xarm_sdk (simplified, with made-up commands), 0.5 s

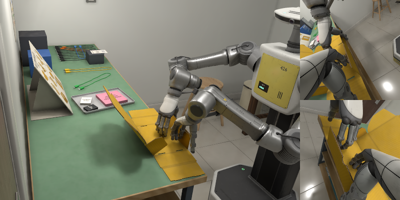R 644 -79 826, -14 -9 -99, 84 51 -17, 85, tips 10 1 134, 24 105 135, 7 99 135, -11 101 131. L 661 80 845, 0 14 -99, 3 99 14, 104, tips 9 10 133, 25 -114 134, 7 -112 135, -12 -113 132. Base. Camera 1268 854 1510, -43 -79 -44, -89 45 7
right.set_servo_cartesian([644.0, -78.7, 826.5, -170.2, 0.2, 121.2])
right.set_gripper_position(697)
right.move_thumb(10.5, 1.0, 133.6)
right.move_index(24.3, 105.1, 134.7)
right.move_middle(6.5, 99.3, 135.1)
right.move_ring(-11.2, 101.4, 131.1)
left.set_servo_cartesian([660.7, 79.9, 845.3, 171.9, -0.2, 178.3])
left.set_gripper_position(850)
left.move_thumb(8.8, 9.9, 132.8)
left.move_index(24.7, -113.6, 134.4)
left.move_middle(6.8, -112.5, 135.3)
left.move_ring(-11.5, -113.4, 131.8)
base.move(0.0, 0.0, 0.0)

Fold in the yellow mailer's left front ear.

right.set_servo_cartesian([643.3, -80.7, 816.6, -167.9, 0.2, 121.1])
right.set_gripper_position(724)
right.move_thumb(10.5, 2.0, 134.6)
right.move_index(25.6, 101.1, 135.6)
right.move_middle(5.7, 111.4, 136.2)
right.move_ring(-11.2, 101.5, 131.1)
left.set_servo_cartesian([674.5, 159.9, 844.5, 172.6, 0.0, 189.3])
left.move_thumb(8.6, 10.0, 132.7)
left.move_index(25.0, -112.9, 134.6)
left.move_middle(6.4, -112.5, 134.9)
left.move_ring(-11.6, -113.5, 131.8)
base.move(0.0, 0.1, 0.0)
